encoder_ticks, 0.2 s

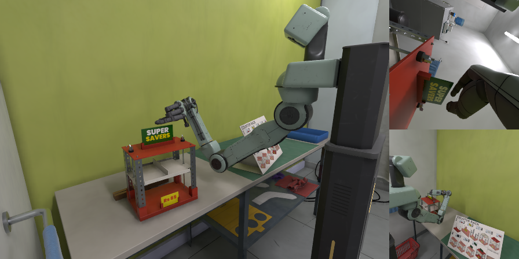R joints -8 44 105 -74 102 80, 502 311 362, 13 96 -23, -95 19 25, 8, tips 19 36 149, 21 73 151, 8 53 81, -13 51 72. Torso joints 482. Base. Camera -204 792 528, 70 -67 -24, -70 -72 -2
1960,2548,3242,1211,3208,2958,8,19,36,149,21,73,151,8,53,81,-13,51,72,482,0,0,2048

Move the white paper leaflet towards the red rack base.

2005,2521,3215,1231,3110,2952,23,19,26,149,19,84,150,8,54,85,-13,50,78,482,0,0,2048
